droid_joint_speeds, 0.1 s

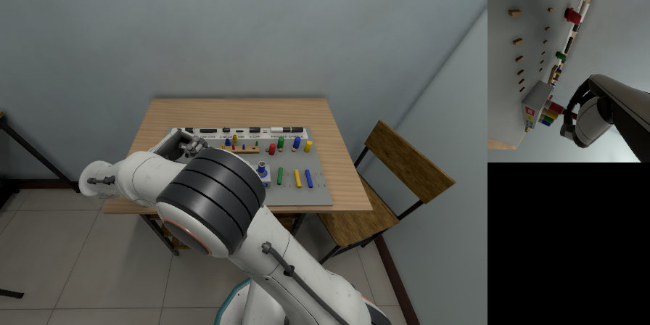R joints -76 38 88 -118 135 -1, 393 369 936, 20 -96 -18, 98 20 3, 0, tips 24 52 154, 26 81 157, 9 64 89, -15 62 79, -32 60 72. Torso joints 374. Camera 14 179 1434, 61 16 -78, 26 -97 0

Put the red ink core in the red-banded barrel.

[0.00, 0.04, -0.01, 0.02, -0.03, 0.05, 1.00, 0.000, 0.000, 0.000, 0.000, 0.000, 0.000, 0.000, 0.000, 0.000, 0.000, 0.000, 0.000, 0.000, 0.000, 0.000, 0.000]
